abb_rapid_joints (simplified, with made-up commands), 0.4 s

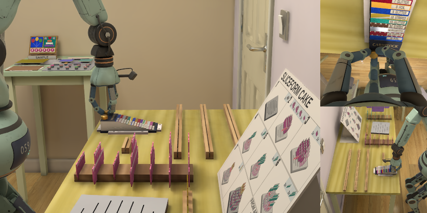R joints -22 15 135 -9 22 146, 295 126 55, 1 0 -100, -44 -90 0, 15, tips 0 -15 146, 15 5 145, -12 9 145. Torso joints 258. Base. Camera 543 -1264 463, -5 96 -27, 100 5 -2
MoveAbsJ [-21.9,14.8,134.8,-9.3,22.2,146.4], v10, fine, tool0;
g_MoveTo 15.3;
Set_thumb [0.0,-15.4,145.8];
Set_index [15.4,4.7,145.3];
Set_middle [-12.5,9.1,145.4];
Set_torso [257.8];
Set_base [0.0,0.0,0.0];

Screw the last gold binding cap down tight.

MoveAbsJ [-21.9,14.6,134.9,-9.2,22.4,146.5], v10, fine, tool0;
g_MoveTo 1.9;
Set_thumb [0.0,-14.4,145.8];
Set_index [15.2,4.1,145.3];
Set_middle [-11.6,8.9,145.4];
Set_base [-0.1,0.1,0.0];
